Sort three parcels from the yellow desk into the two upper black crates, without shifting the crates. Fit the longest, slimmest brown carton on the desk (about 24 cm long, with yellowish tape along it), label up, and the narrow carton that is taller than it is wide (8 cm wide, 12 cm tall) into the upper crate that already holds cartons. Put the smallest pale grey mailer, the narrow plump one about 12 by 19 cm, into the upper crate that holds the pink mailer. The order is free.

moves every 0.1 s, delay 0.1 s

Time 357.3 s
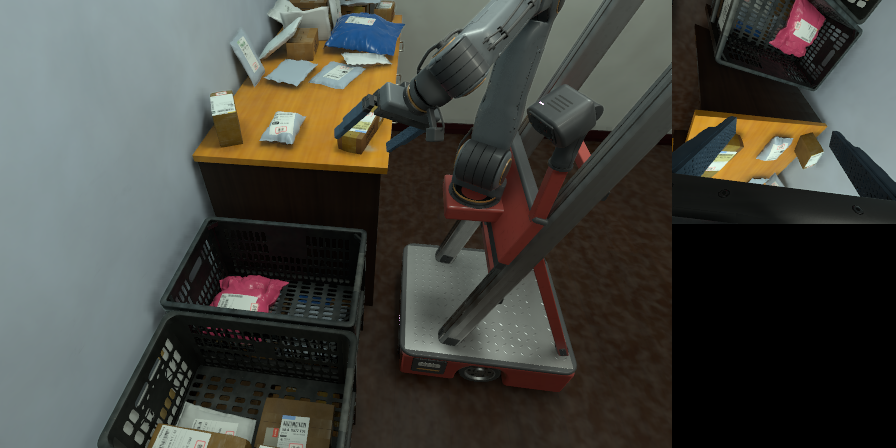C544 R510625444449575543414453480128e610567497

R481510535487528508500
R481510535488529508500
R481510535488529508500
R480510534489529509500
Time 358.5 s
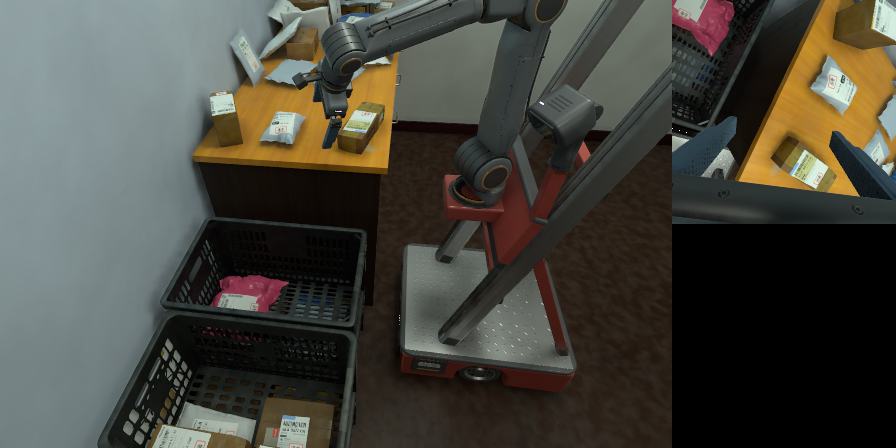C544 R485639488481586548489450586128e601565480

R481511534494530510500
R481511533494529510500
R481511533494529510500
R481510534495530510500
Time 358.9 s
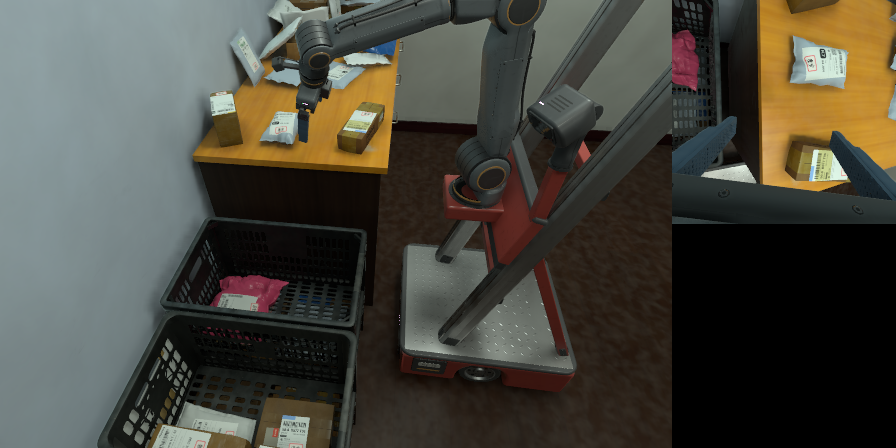C544 R476644503490589545540462583128e586565478

R481511534495531509500
R481512533495530509500
R481512533496530510500
R480511533497530510500
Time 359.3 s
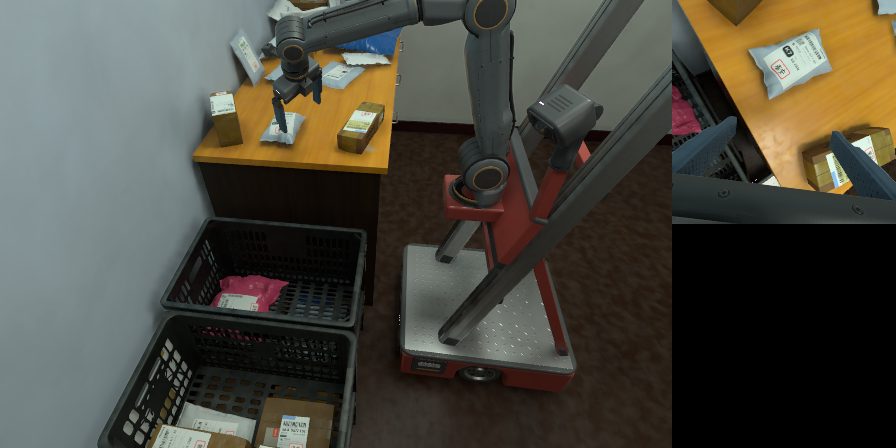C544 R467649518498591541577475559128e572568481

R480511533497530509500
R480512533497530509500
R480513533497531510500
R480513533498531510500
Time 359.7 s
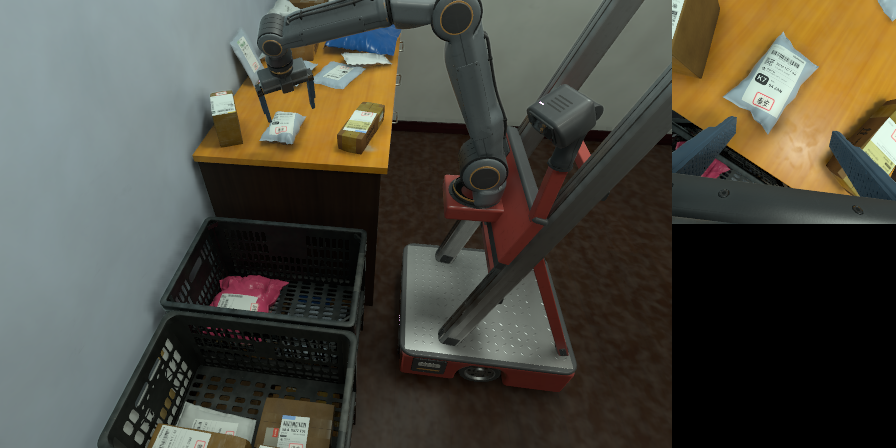C544 R459654531503593536598489518128e558572486

R480514535498528508500
R478516538498524507500
R481516533499516505500
R487513522500508503500
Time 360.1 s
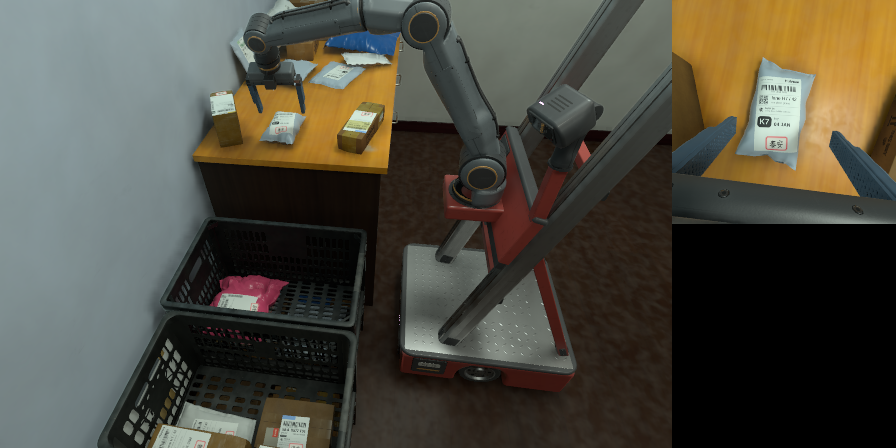C544 R450661546506595531599499483128e545580494

R493507512
R497503505
hold
hold
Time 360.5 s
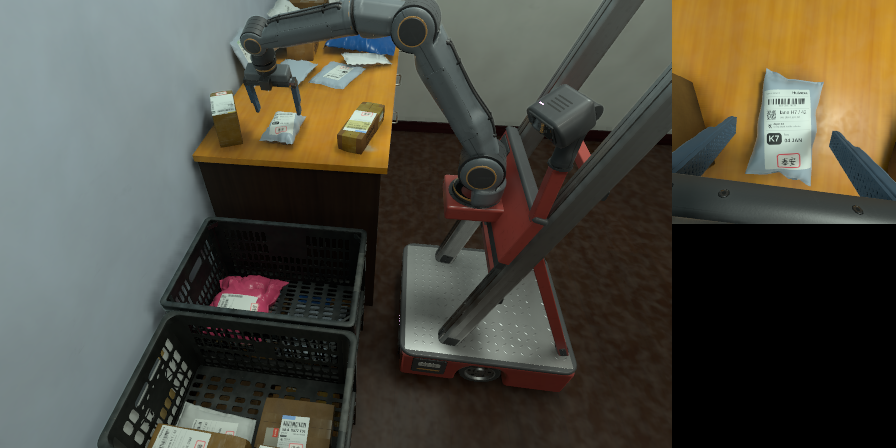C544 R448663549506595531598500481128e543581496

R501502500
R503513501
R505525503
R505534504
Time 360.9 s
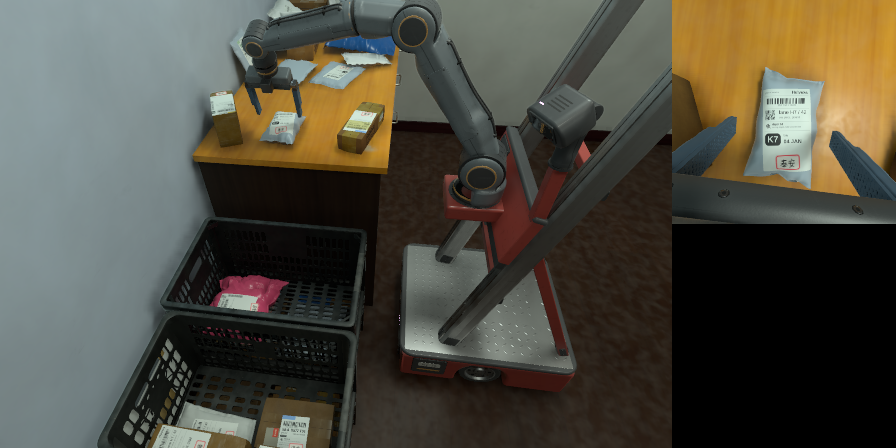C544 R449666549506595532598500482128e543581496

R503536505
R501532505
R501525504
R501514502
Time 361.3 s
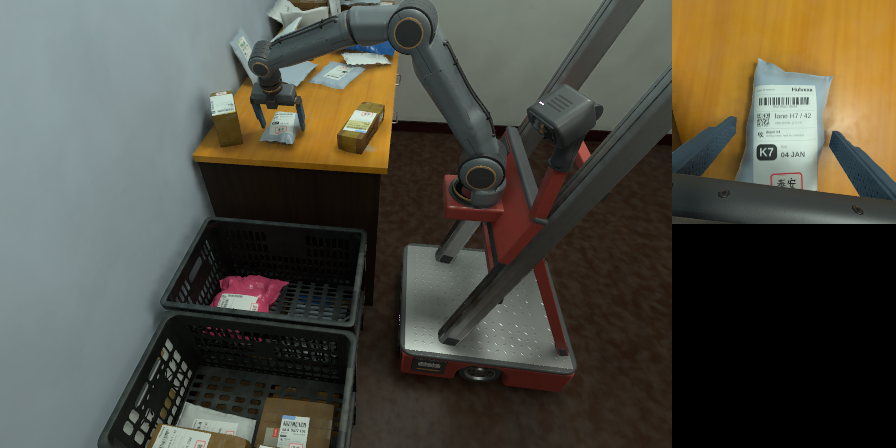C544 R450680552506595532598500482128e542582497

hold
hold
R500500500
hold
R500500500500500500460
R500500500500500500460
R500500500500500500460
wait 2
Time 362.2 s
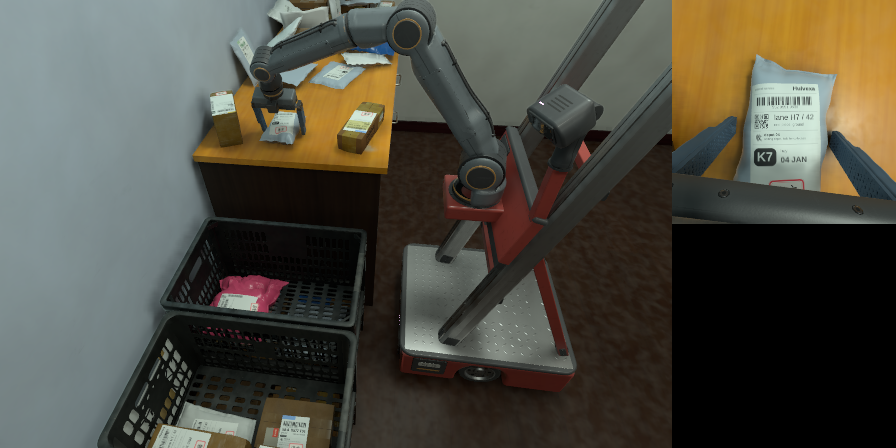C544 R450683552506595532598500482128e541583498

hold
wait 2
R500499499500500500460
R500499500500500500477
R500500500
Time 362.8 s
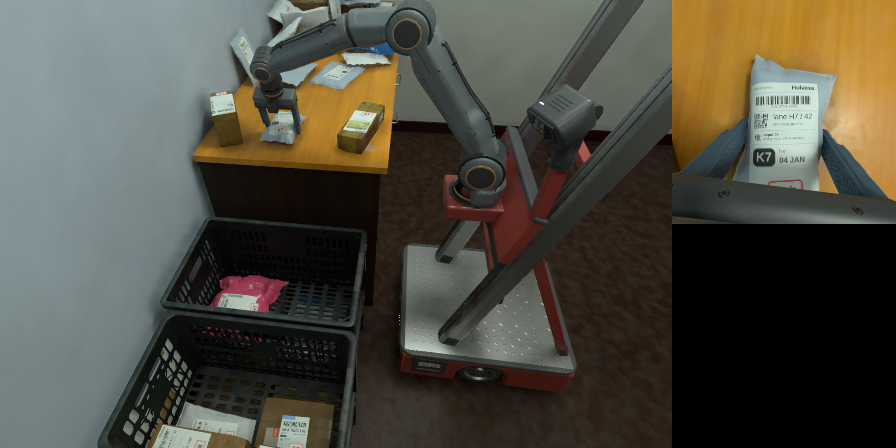C544 R450683552506595532598500482089e541583498

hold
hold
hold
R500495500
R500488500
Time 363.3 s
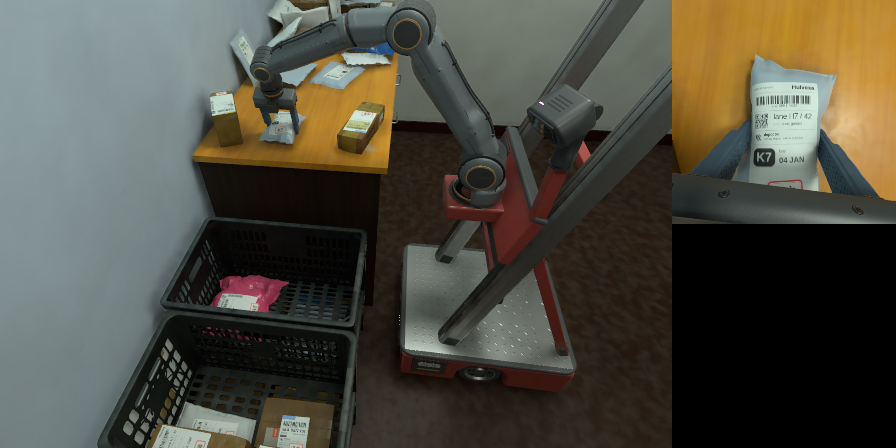C544 R450682552506595532598500482081e541583498

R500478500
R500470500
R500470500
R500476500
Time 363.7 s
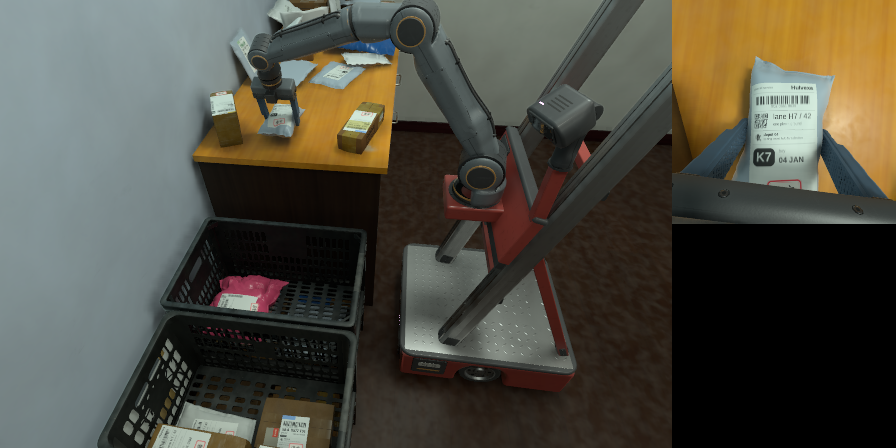C544 R450673552506595532598500482094e543582497

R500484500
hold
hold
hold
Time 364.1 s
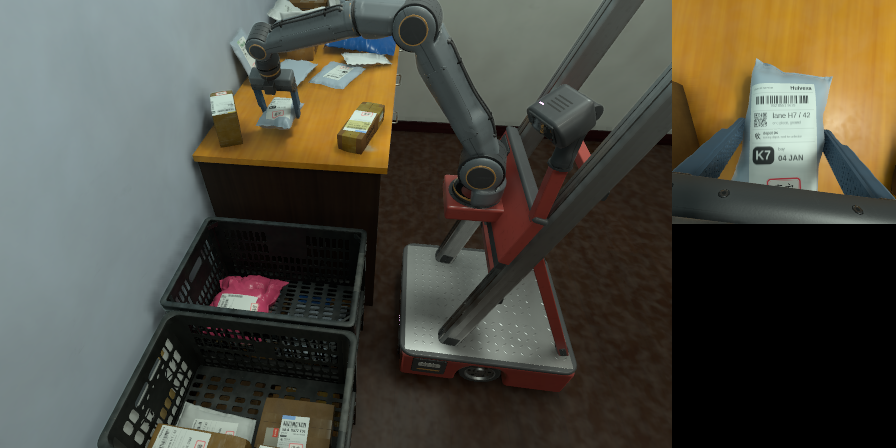C544 R450668552506595532598500482102e544581497

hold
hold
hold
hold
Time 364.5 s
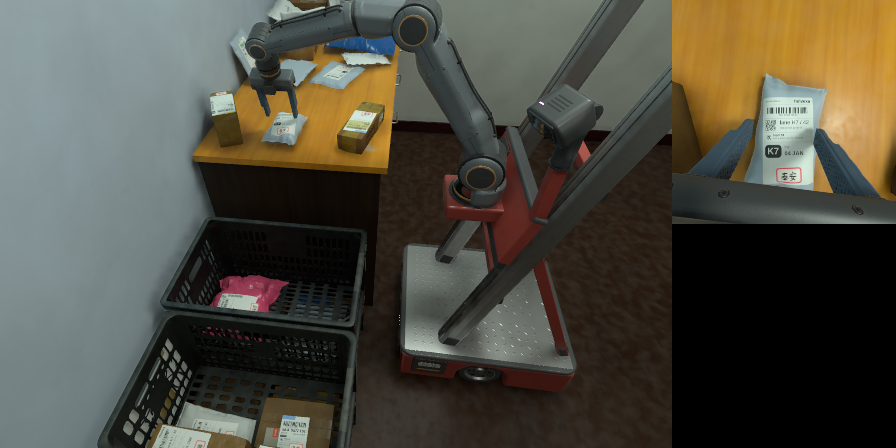C544 R450668552506595532598500482080e544581497

R500500500500500500540
R500500500500500500540
R500500500500500500540
R500500500500500500540
R500500500500500500532
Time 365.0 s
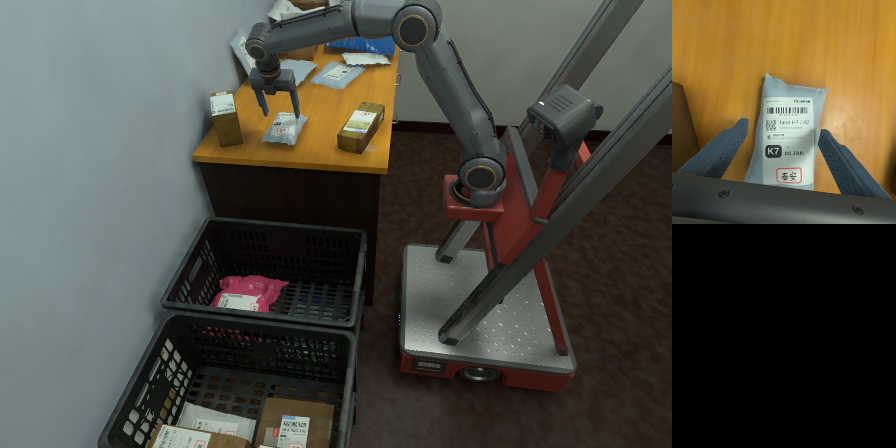C544 R450668552506595532598500482118e544581497

hold
hold
hold
hold
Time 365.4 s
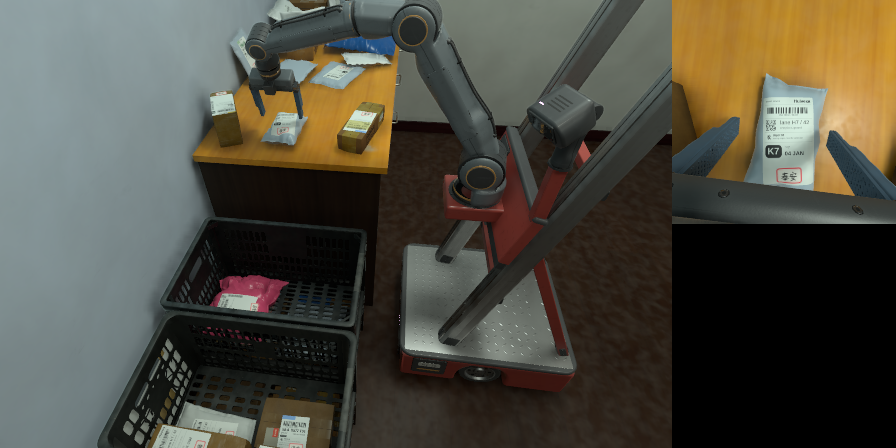C544 R450668552506595532598500482127e544581497

hold
R501501499
R503508494
R504515490500501500500
R503523493
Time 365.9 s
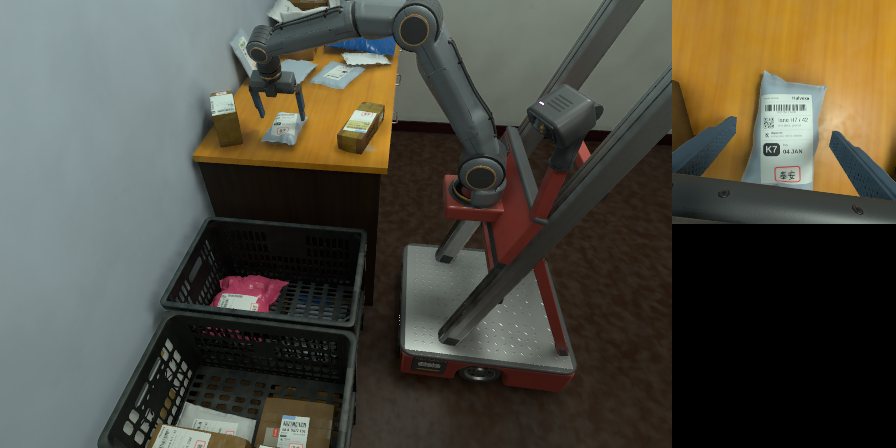C544 R451671550506595532598500481128e544580496

R502528500
R501528504
R501521504
R501511502
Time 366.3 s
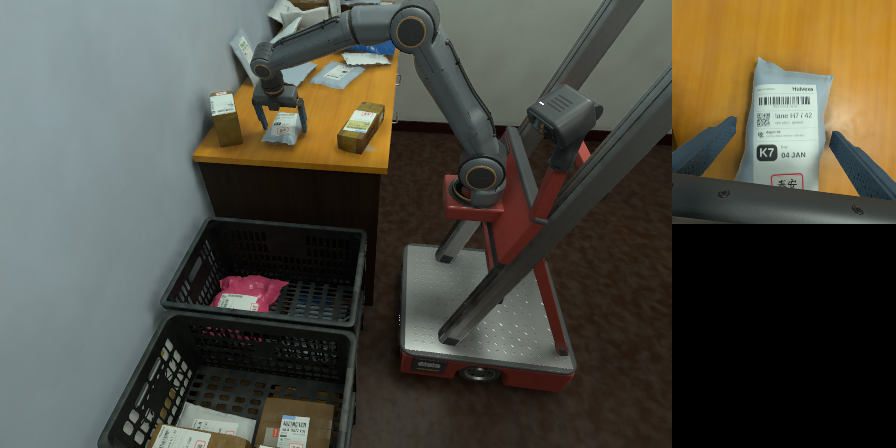C544 R452682550506595532598500481128e542582497

R500504500
hold
R500500500
R500499500500500500460
R500499500500500500460
R500500500500500500460
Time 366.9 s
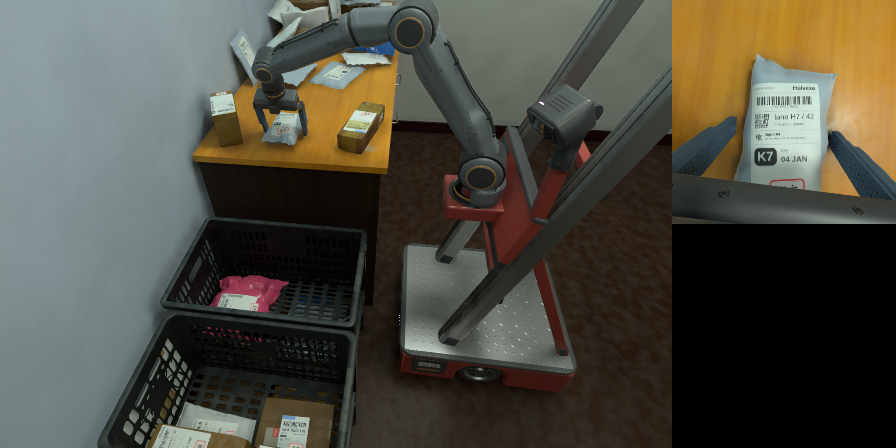C544 R452683550506595532598500481128e542582497

hold
R500500500500500500460
hold
hold
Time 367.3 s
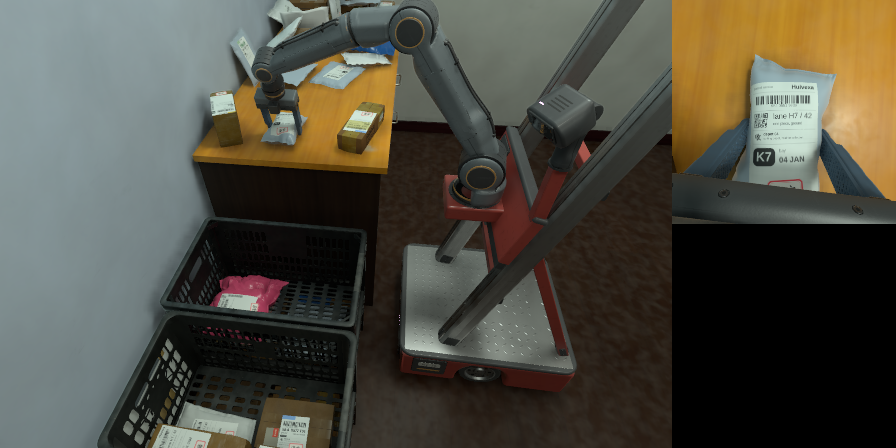C544 R452683550506595532598500481081e542582497

hold
R500498500
R500492500
R500484500
R500474500
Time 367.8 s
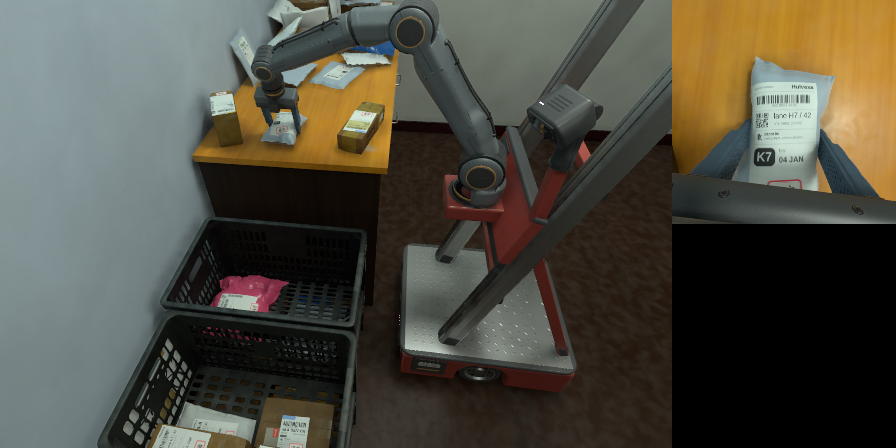C544 R452680550506595532598500481082e543582497

R500468500
R500471500
R500480500
R500490500
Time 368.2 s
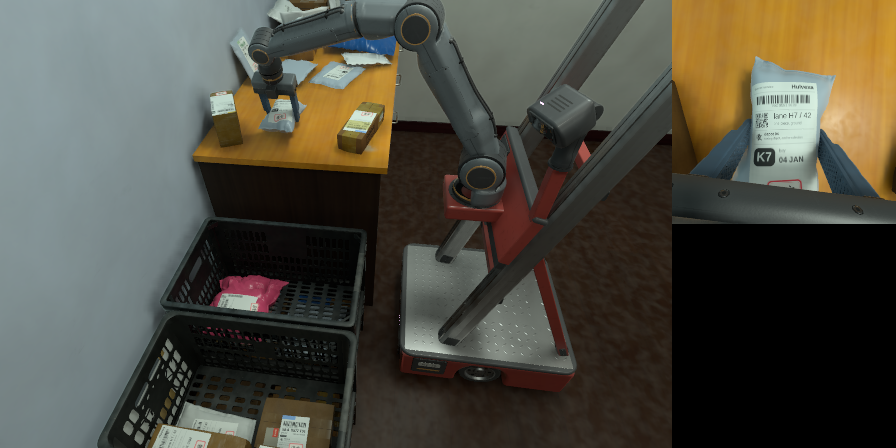C544 R452669550506595531598500481082e545580496

R500496500
hold
hold
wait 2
R502493493500499500500
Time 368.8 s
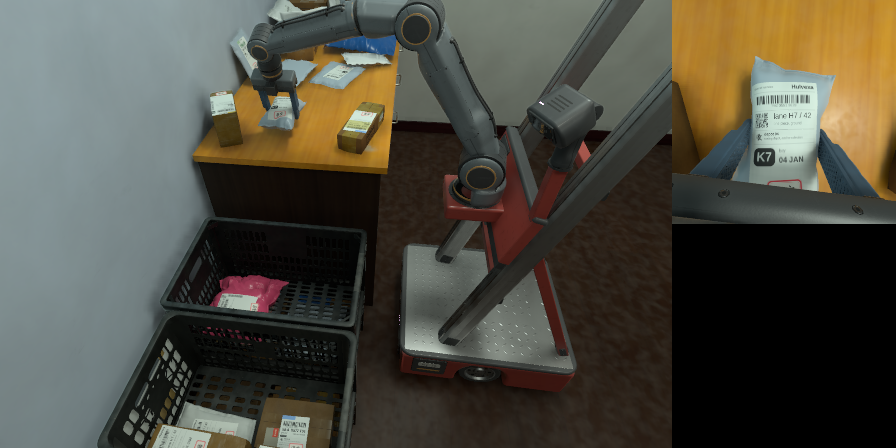C544 R452668550506595532598500481082e545580496

R503487483
R506486467500497500500
R508491454500495500500
R510495446500493500500
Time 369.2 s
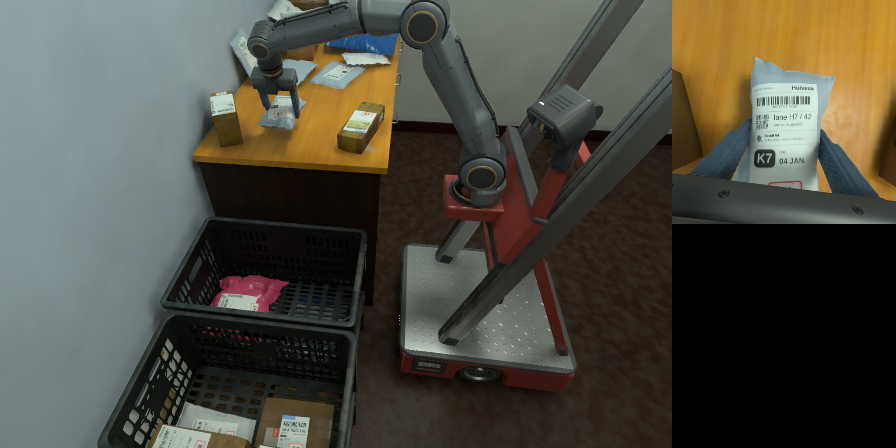C544 R454664541505595532599500484082e551576490

R510500444500493500500
R510504444499493499500
R510506444499493499500
R510509445499493500500
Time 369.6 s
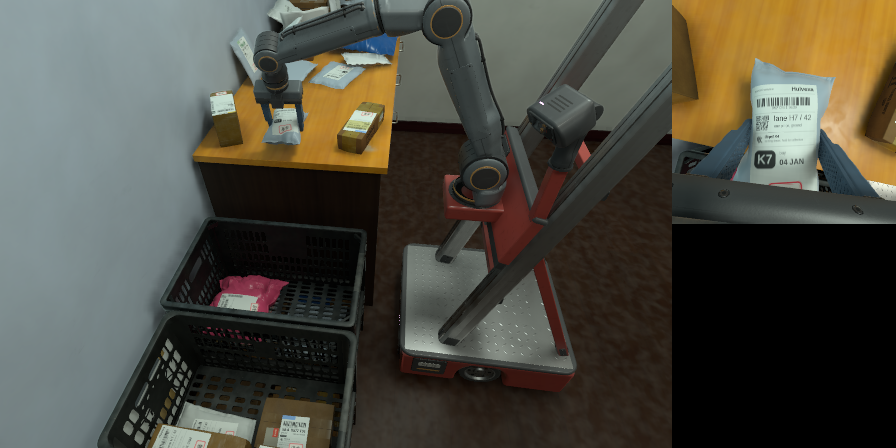C544 R457664520502595533600500493082e558573484

R510511445499493500500
R510514446499493500500
R509516447499493500500
R509519448499493500500
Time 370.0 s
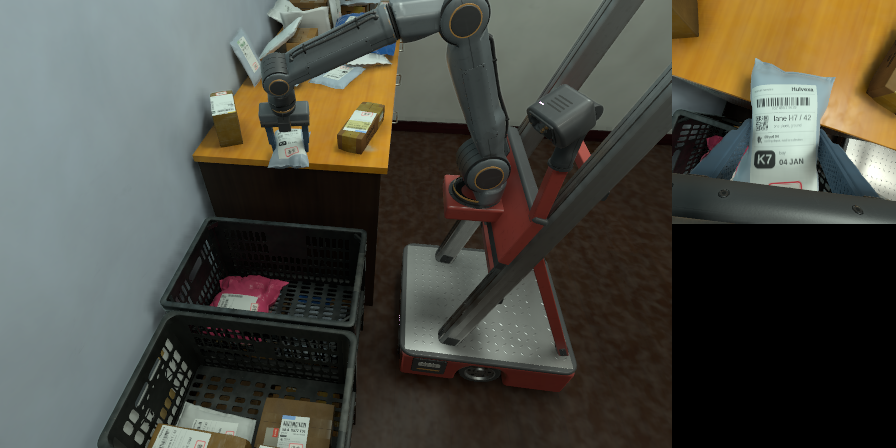C544 R463669494498595533600500505082e564570476

R509522448499493500500
R509525449499493500500
R509527451499493500500
R509531454499493499500
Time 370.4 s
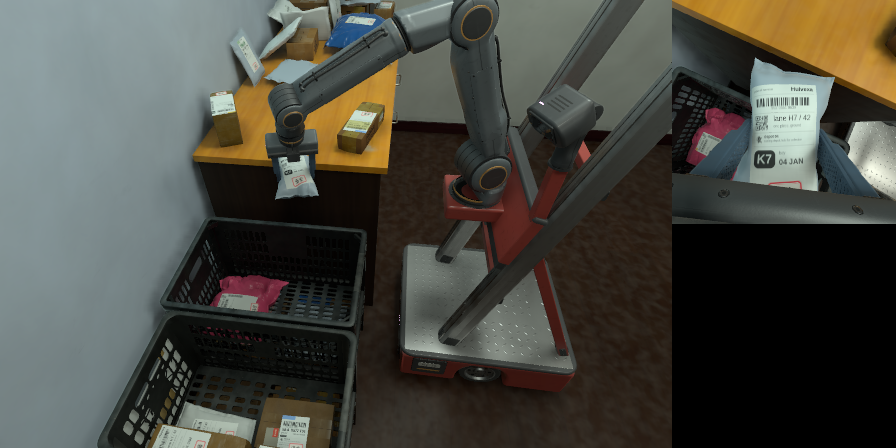C544 R467679473495595532599500515082e564570471

R508534456499493499500
R507539459499493500500
R507542463499492500500
R505546469499492500500
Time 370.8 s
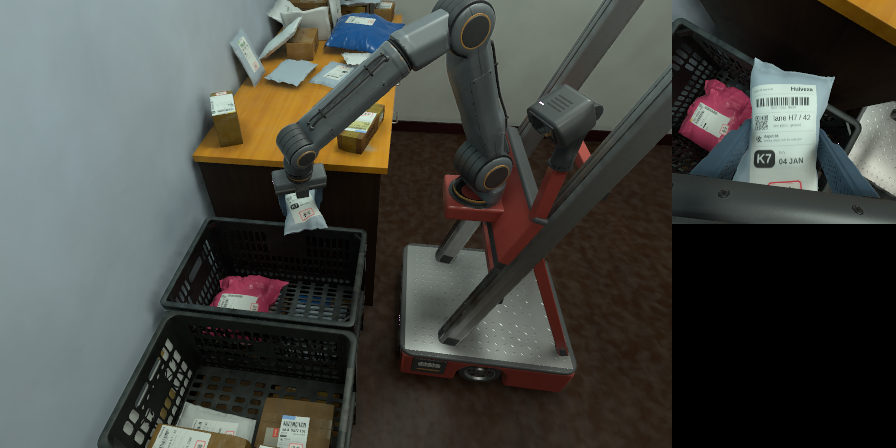C544 R470693456492595531597500524082e560572465

R504550474499493500500
R503552480499494500500
R503554486500495500500
R501555493
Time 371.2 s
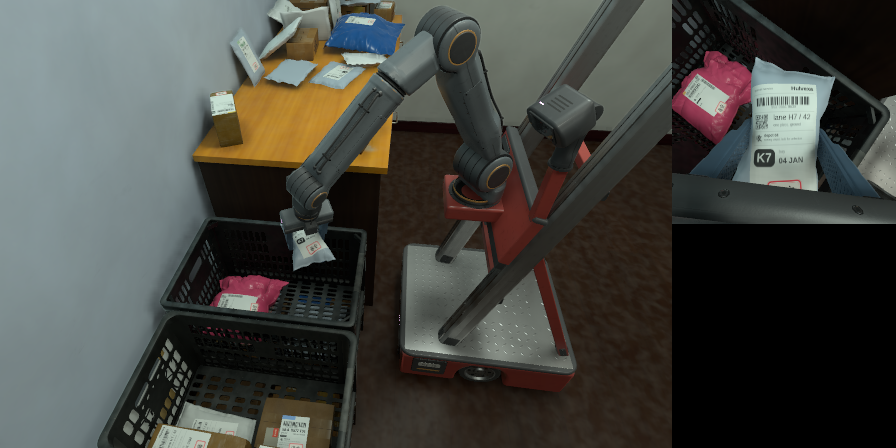C544 R472716445489595530594500535082e548580455

R501556497
R500556500
R500556500
R500556500
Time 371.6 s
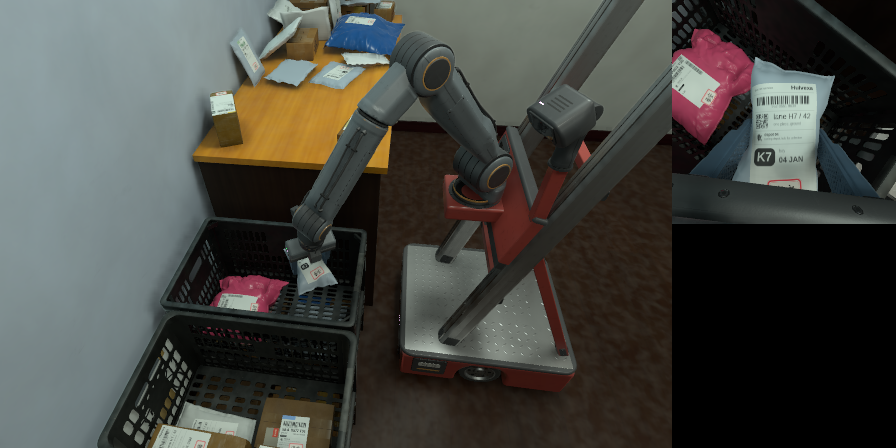C544 R472740443489595531593499536082e535591449

R500556500
R500556500
R501556500
R500556499
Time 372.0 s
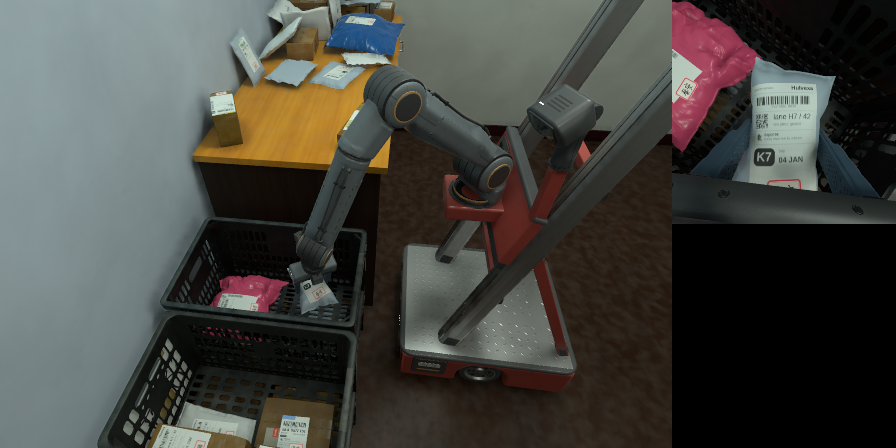C544 R472765443489595530593499536082e522606442

R500555499
R500553500
R501549500
R500539500
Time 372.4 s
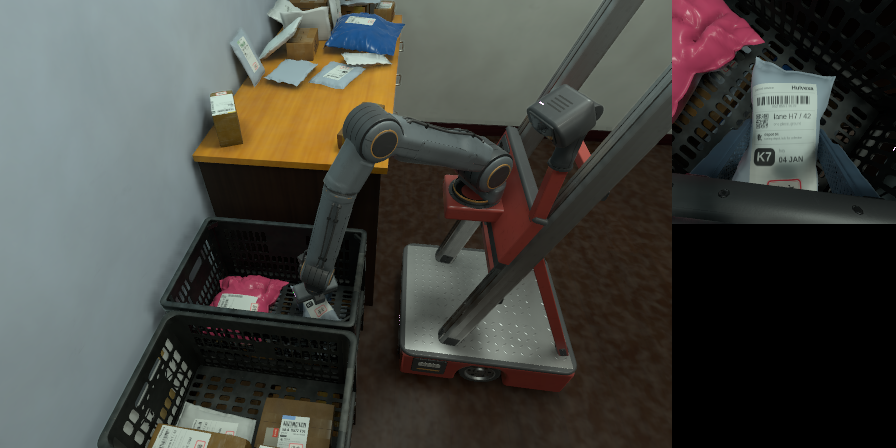C544 R472788443489595530593499536082e512624437

R500529500
R500521500
R500516500
R500508500
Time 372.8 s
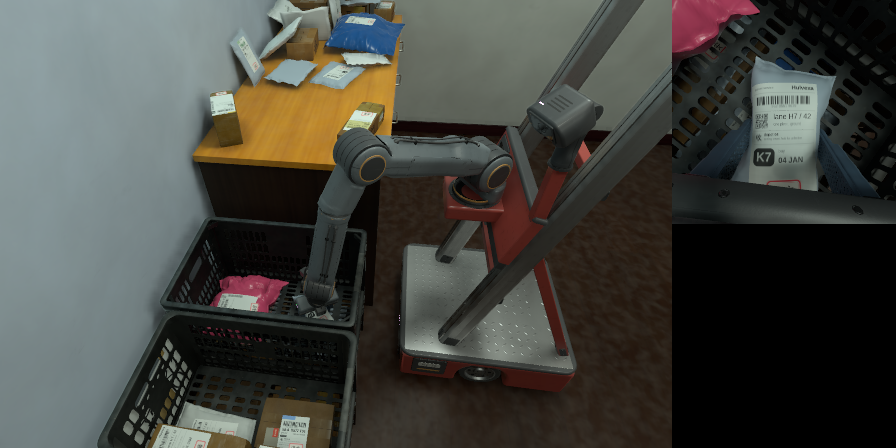C544 R472800443489595530593500536082e509633435

hold
hold
hold
hold
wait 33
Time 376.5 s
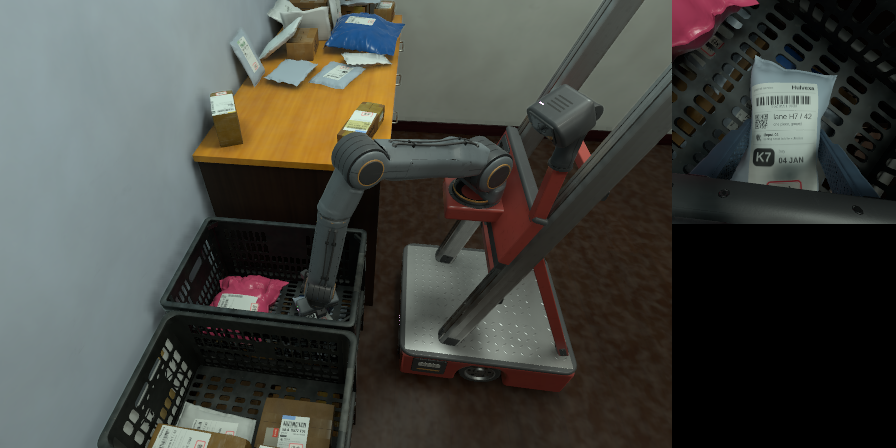C544 R472802443488595530593500536082e508634435

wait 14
R500500500499500500540
R500500500500500500540
R500500500500500500540
R500500500500500500540
R500500500500500500539
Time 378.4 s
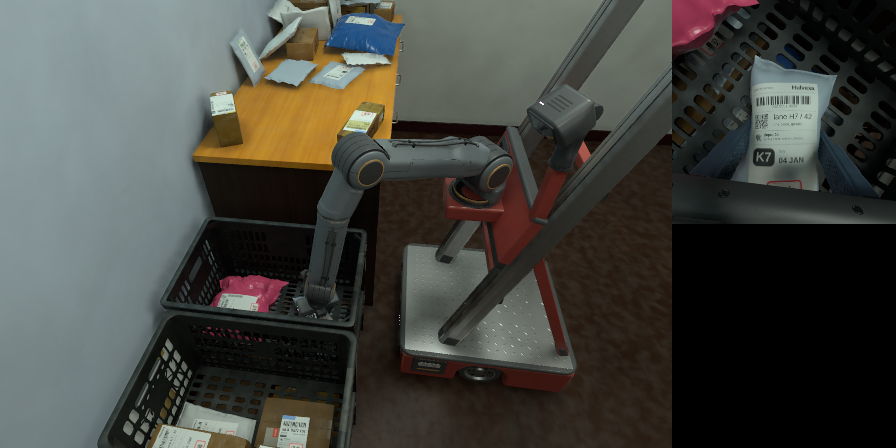C544 R472802443488595530593500537089e508634435

hold
hold
hold
hold
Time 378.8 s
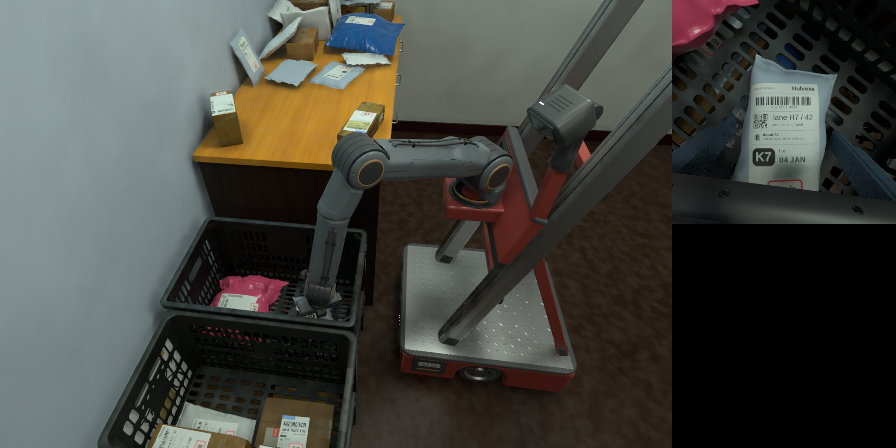C544 R472802443488595530593500537128e508634435

R500494500
R500484500
R500472500
R500462500
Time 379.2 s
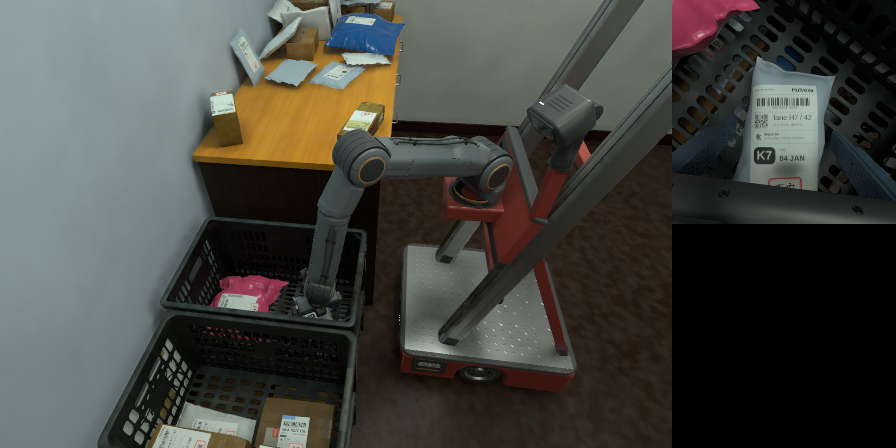C544 R472799443488595530593500536128e509631436

R499454500
R499448500
R500445501
R500444501
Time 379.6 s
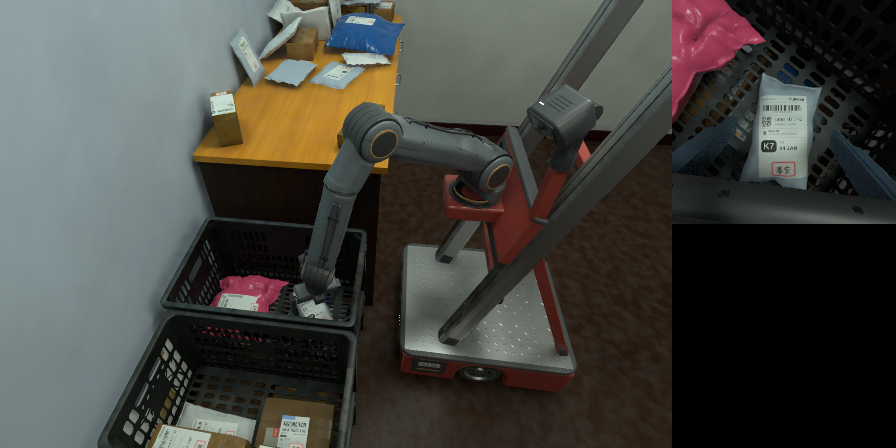C544 R472780443488595529593500537128e516615439

R500444500
R500444500
R500444501
R501444502
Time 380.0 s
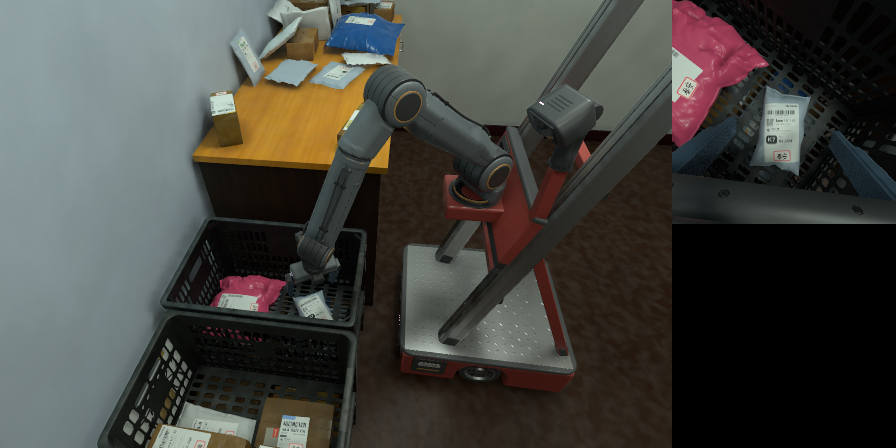C544 R472753443488595529593500537128e531594447

R502445505500502500500
R503445509500503500500
R505446513501506500500
R507447516501508499500
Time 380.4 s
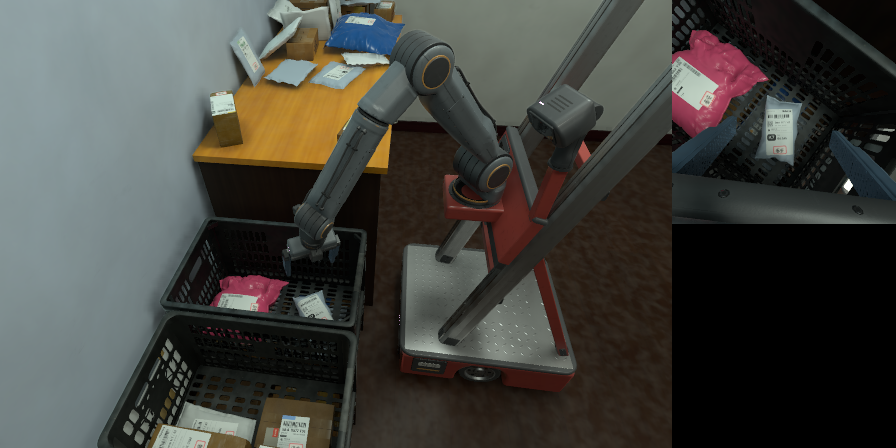C544 R473733445488595529594501535128e542584453

R509450520501509499500
R510451525501510500500
R512453528501510500500
R513455531501510500500
